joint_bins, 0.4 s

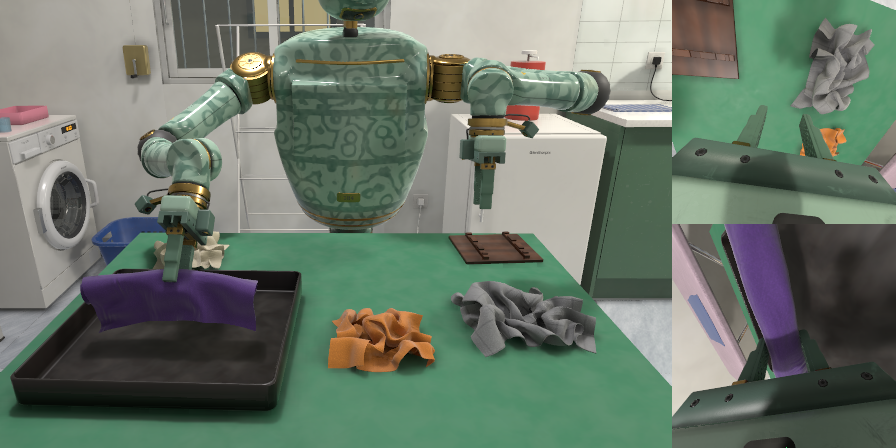R joints 65 37 -55 87 58 -81 -25, 683 -249 108, 66 0 -75, -75 -1 -66, 42. L joints 94 61 -80 122 118 -111 6, 457 267 173, 17 0 -99, 99 0 17, 46. Torso joints 283. Base. Camera 1401 59 479, -93 -7 -36, -7 100 -1

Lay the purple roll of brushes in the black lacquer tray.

128 128 128 128 128 128 128 94 128 128 128 128 128 128 128 108 128 140 128 128
